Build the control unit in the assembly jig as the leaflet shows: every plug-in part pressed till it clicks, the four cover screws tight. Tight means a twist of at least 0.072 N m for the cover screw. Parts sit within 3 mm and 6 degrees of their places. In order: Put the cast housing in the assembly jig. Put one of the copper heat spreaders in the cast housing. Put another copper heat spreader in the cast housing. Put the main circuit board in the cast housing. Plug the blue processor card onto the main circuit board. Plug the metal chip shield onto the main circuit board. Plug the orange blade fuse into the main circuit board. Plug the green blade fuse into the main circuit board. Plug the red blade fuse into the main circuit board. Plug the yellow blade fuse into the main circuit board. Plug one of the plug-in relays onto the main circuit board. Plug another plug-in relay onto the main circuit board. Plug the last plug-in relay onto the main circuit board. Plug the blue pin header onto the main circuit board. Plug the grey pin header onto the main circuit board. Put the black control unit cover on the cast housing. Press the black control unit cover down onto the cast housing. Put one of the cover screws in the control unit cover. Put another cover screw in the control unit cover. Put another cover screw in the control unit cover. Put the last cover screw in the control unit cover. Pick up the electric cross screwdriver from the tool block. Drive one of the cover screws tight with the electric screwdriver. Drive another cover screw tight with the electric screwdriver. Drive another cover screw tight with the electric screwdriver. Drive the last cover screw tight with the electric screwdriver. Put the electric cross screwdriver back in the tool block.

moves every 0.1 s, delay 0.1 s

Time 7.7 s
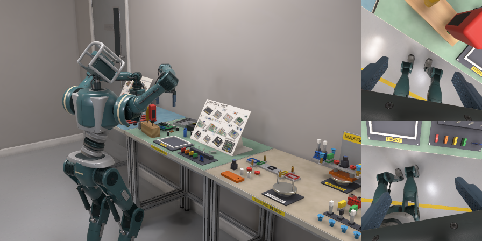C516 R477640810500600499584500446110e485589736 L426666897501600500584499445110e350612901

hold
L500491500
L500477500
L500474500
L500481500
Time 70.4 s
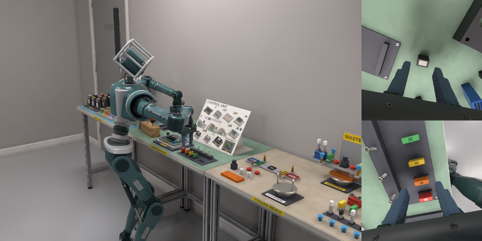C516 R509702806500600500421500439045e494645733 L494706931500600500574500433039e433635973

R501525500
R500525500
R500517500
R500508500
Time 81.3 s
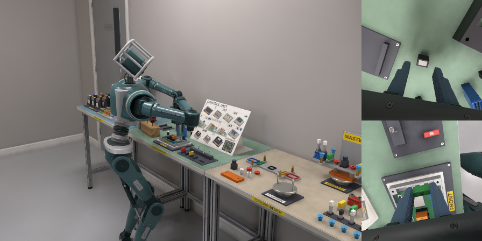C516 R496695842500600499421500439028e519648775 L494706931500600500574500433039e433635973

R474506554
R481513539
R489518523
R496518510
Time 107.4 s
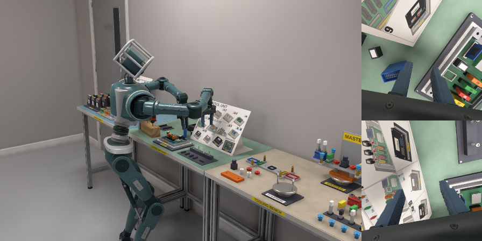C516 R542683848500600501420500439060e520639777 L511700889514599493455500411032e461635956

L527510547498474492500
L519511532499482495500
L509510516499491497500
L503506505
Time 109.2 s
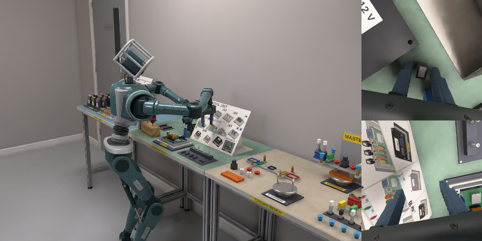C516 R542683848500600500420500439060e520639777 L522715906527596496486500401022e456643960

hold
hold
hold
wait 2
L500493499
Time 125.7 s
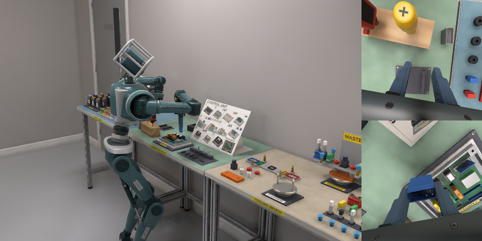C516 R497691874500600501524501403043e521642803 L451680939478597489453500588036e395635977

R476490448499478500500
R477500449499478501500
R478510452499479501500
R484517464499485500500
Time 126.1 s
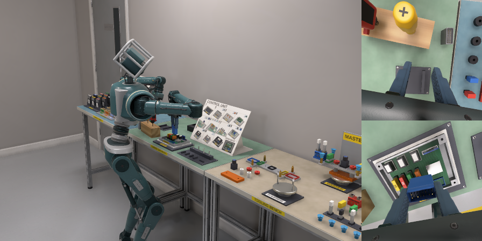C516 R487691852500600501554500416043e521643785 L451680939478597489453500588036e395635977

R490520479499491500500
R495518491
R499514497
R500508500
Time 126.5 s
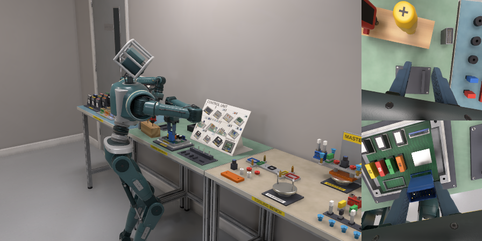C516 R485698846500600500561500420043e520646781 L451680939478597489453500588036e395635977

hold
hold
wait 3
R501501500
R501504500
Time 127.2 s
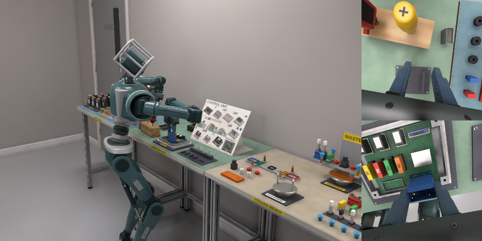C516 R485699846500600500561500420043e520647780 L451680939478597489453500588036e395635977

R500506500
R500505500
R500505500
R500506500
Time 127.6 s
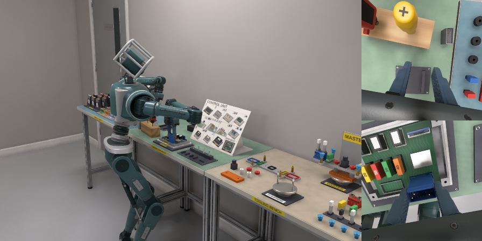C516 R485702846500600500561500420043e520649780 L451680939478597489453500588036e395635977

R500506500
R500506500
R500509500
R500510500
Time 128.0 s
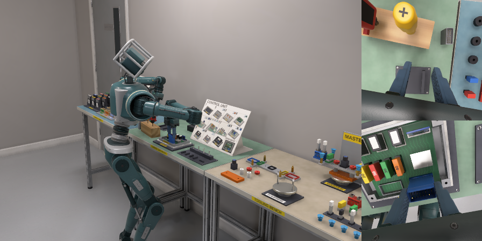C516 R485703846500600500561500420043e520649780 L451680939478597489453500588036e395635977

R500499500
hold
hold
hold
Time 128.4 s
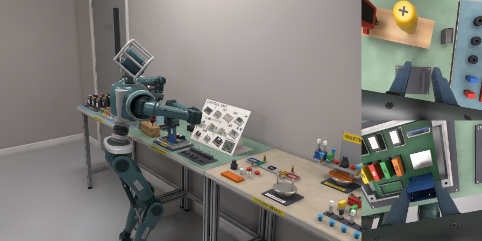C516 R485702846500600500561500420043e520649780 L451680939478597489453500588036e395635977

hold
hold
R500500501500500500510
R500500501500500500507
hold
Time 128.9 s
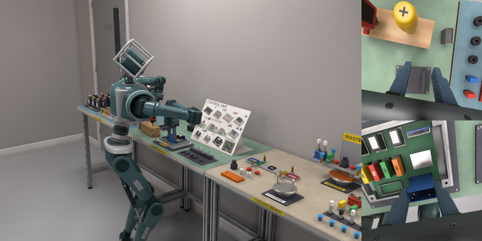C516 R485702847500600500561500420050e520649781 L451680939478597489453500588036e395635977

hold
R500499499
R500495499
R500490500
R500486500
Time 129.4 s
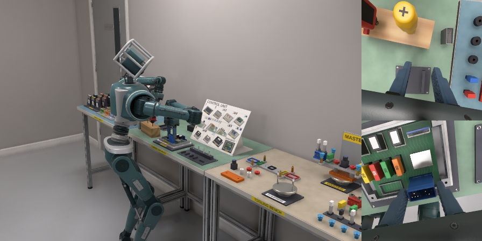C516 R485701846500600500560500420050e520648780 L451680939478597489453500588036e395635977

R503484496500500500475
R512486485500502500500
R522490473500505500500
R530495462500508500500
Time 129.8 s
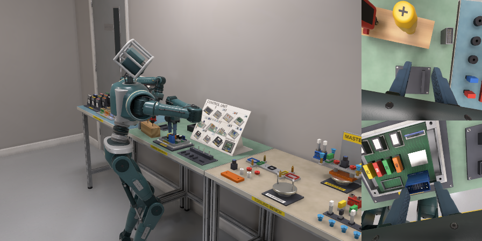C516 R488695842500600500559500419034e519644771 L451680939478597489453500588036e395635977

R535498456500508500500
R536499455500508500500
R536500455500508500500
R536501455499508500500
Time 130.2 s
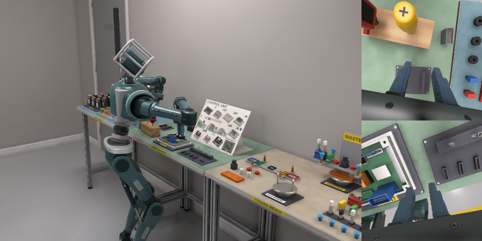C516 R503694824500600501548501412025e507642746 L451680939478597489453500588036e395635977

R536502455499509500500
R536502456499509500500
R531503461500508499500
R520505475500505499500
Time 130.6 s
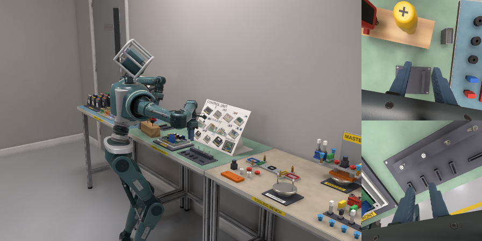C516 R519694805499600501536501407025e494641732 L451680939478597489453500588036e395635977

R509506489
R503504497
hold
hold
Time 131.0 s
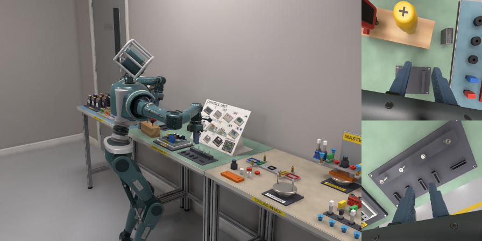C516 R523696800500600501534501406025e492641731 L451680939478597489453500588036e395635977

hold
hold
B500500502
B499500513
B499500531
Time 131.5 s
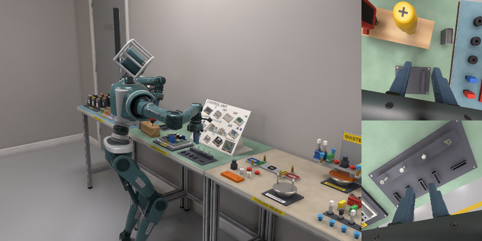C516 R523696801500600501535501406025e494641732 L450680940478597489452499588036e393635976

B498499547
B498499556
B498499558
B498499553
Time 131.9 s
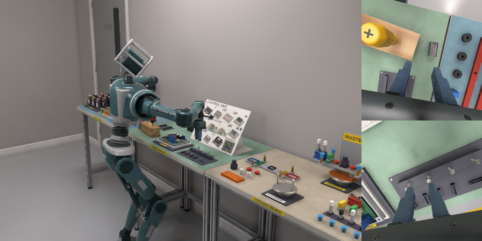C516 R527696819500600501550501413025e510641746 L433680944480597485439500579036e371635971

B498500540
B499500522
hold
hold
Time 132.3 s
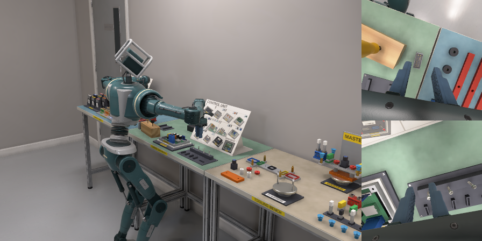C516 R528696828500600501556501417025e517641753 L424680945482597484433500574036e361635967

hold
hold
hold
L500520501500501500500
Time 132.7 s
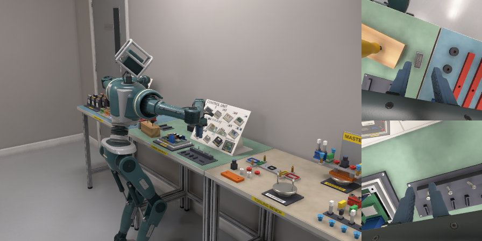C516 R528696827500600501556501417025e517641753 L424680945481597484433500574036e361635967

L500540501499502500500
L500542500499503500500
L501533499
L501518499
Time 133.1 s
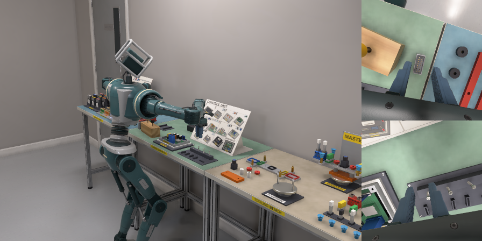C516 R528696828500600501556501417025e517641753 L425696945481597483435500576036e361637967

hold
L500500500
hold
L500502500
L500513500
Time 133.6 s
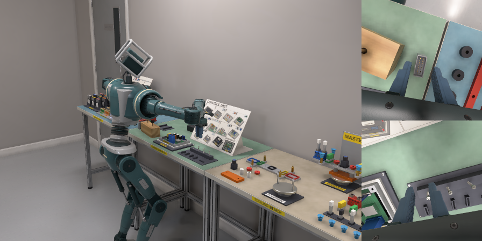C516 R529696827500600501556501417025e517641753 L425698944481597483435500576036e361638967

L501525500500499500500
L501525500
L500518500
L500509500
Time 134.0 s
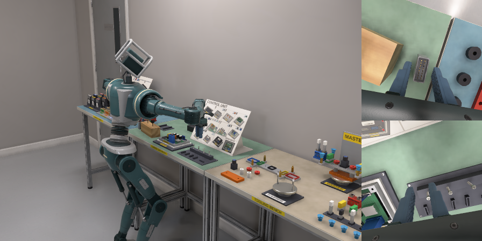C516 R529696828500600501556501417025e517641753 L425707944481597483434500576036e363639968

hold
hold
L500500500500500499475
hold
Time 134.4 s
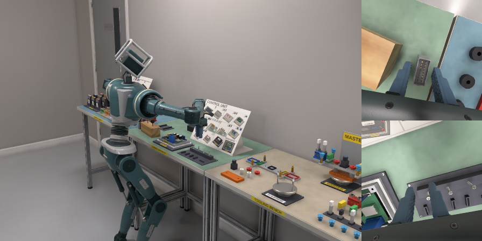C516 R529696827500600501556501417025e517641753 L425708944482597483435501576035e363639967

L500500500500500500500
hold
hold
hold
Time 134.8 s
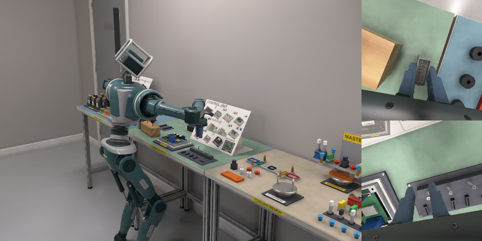C516 R528696827500600501556501417025e517641753 L425708944482597483435501576019e363639967

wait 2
L500494500
L500486501
L502472505500504501500
L505461508500511501500
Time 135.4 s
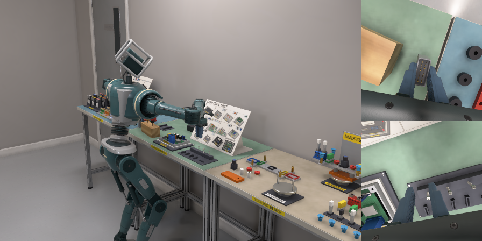C516 R528696827500600501556501417025e517641753 L425702945481597484436500577019e362638967

L515460511500522500500
Re500500499 L527465512500532500500e536491512
L541472501500534501500e555488514
L550479487500530501500
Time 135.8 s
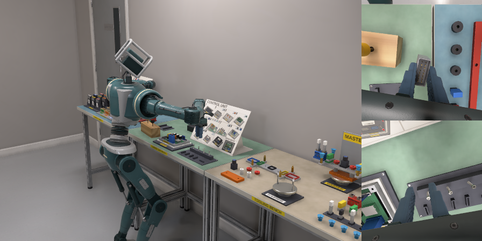C516 R528696828500600501556501417025e517641753 L437686949476597493473500596019e377635972

L552484475500526500500
L550487468500522499500
L546490462500520499500e564482491
L541493457500519500500e562481485
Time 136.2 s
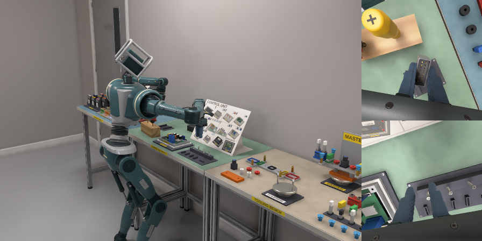C516 R528696828500600501556501417025e517641753 L458680935474597502509500600019e407629971

L535494451500519499500e557480480
L529497447499519499500e554483475
L521501444499519500500e550488472
L514504442499519500500e548497469
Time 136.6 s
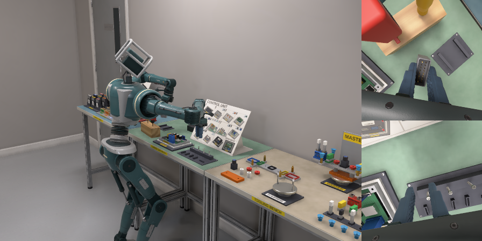C516 R528696827500600501556501417025e517641753 L471679912476597510538500593019e432622961

L508507441500519499500e545500466
L505510440500518499500
L503513440499518500500
L503516441499517500500
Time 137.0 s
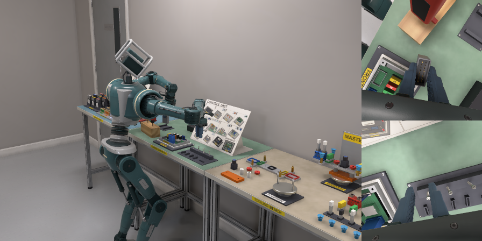C516 R529696827500600501556501417025e517641753 L474683886480597516562500578019e451623944

L503519443499516500500
L503522446499515500500
L502523459499512500500
L501522474500508499500
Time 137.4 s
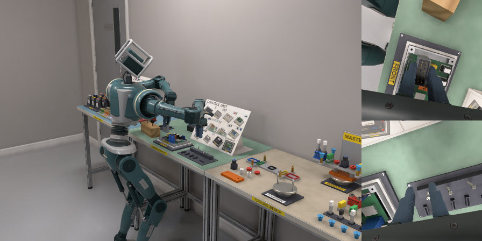C516 R529696827500600501556501417025e517641753 L475692863483597520578501562019e464629924

L501519488
L500515496499501500500
L500508500
L501502501500500500500
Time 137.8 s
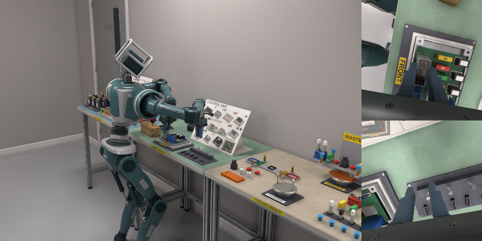C516 R529696828500600501556501417025e517641753 L475699860485597520580500560019e465632921

hold
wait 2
L499501500
L499502501
L499504501
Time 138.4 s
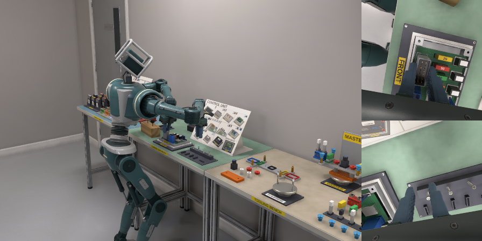C516 R529696827500600501556501417025e517641753 L475699860485597520580500560019e465632921

L500505500
L500505499
L500505500
L500506500
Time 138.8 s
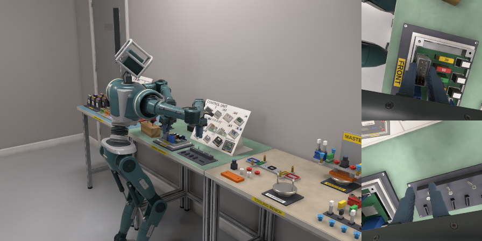C516 R529696827500600501556501417025e517641753 L475701860485597520580500560019e466633921

L500506500
L500505500
L500508500
L500510500
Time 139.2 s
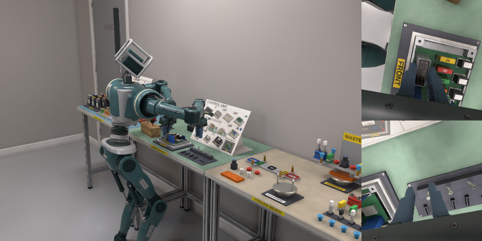C516 R528696827500600501556501417025e517641753 L475702860485597521580500560019e466634920

L500500500
L500500500500500500500
hold
hold
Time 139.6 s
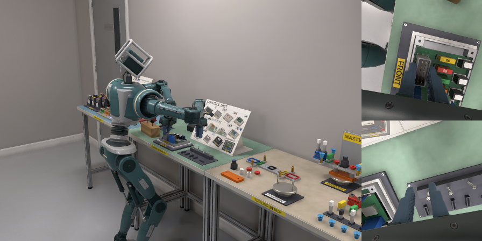C516 R529696827500600501556501417025e517641753 L475702860485597520580500560019e466634920

hold
hold
L500500500500500500510
L500500500500500500507
hold
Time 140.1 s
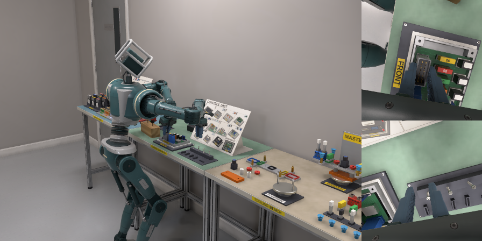C516 R529696827500600501556501417025e517641753 L475702860485597520580500560025e466634921

hold
hold
L500497500
L500492500
L500487501
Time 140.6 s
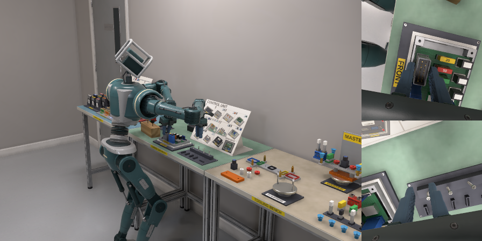C516 R529696827500600501556501417025e517641753 L475701860485597520580500560026e466634920

L500484502500499500495
L504485514499489499500
L509488531498475498500
L513493546497465496500
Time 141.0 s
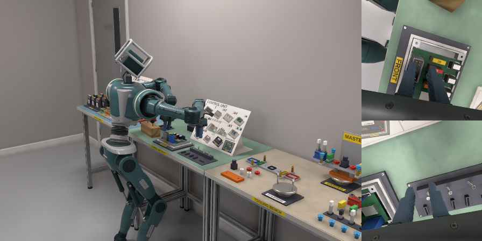C516 R529696827500600501556501417025e517641753 L477694867483597516568500574021e462630929

L516497554497460495500
L517499558498459495500
L518500559498459495500
L519500560499460494500
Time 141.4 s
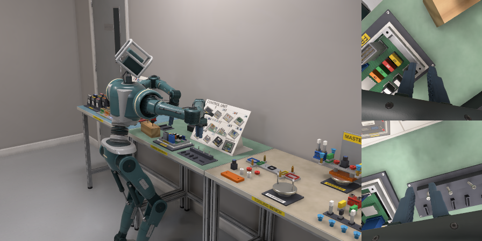C516 R529696827500600501556501417025e517641753 L485693892486599501512500599021e447630950

L519500560501460494500
L519501560502460495500
L519501561502459495500
L519502561503458495500
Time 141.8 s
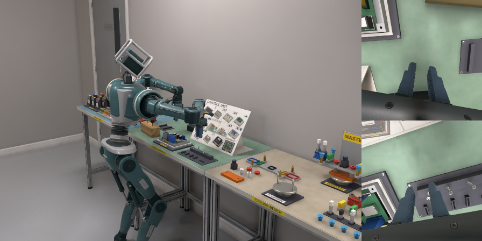C516 R528696827500600501556501417025e517641753 L492694915494600497459500591021e436630959

L518503559504458495500
L513505543504469497500
L507506523502483498500
L503505508501493499500
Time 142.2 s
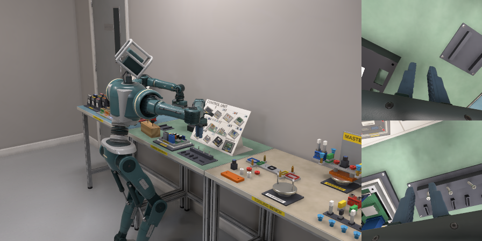C516 R529696828500600501556501417025e517641753 L499696937501600499417501556021e428631964

hold
hold
hold
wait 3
L501499499
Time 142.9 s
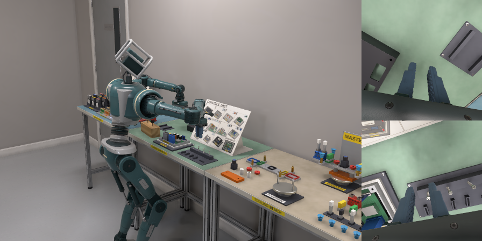C516 R529696827500600501556501417025e517641753 L499696938501600500416501555021e429631964

hold
L500500500
hold
B500501497
B498506487
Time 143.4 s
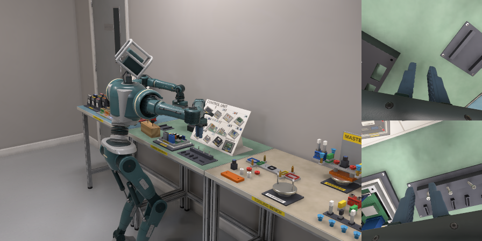C516 R528696827500600501556501417025e516641753 L499696938501600500417501555021e429631964

B495513471
B492519455
B490524443
B490528436
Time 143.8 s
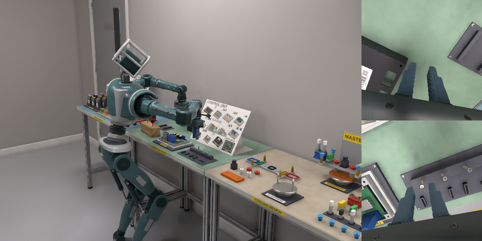C516 R519696818500600501545501411025e498641745 L504696931501600500424501565021e438631966

B490529435
B491526439
B492522448
B494516462
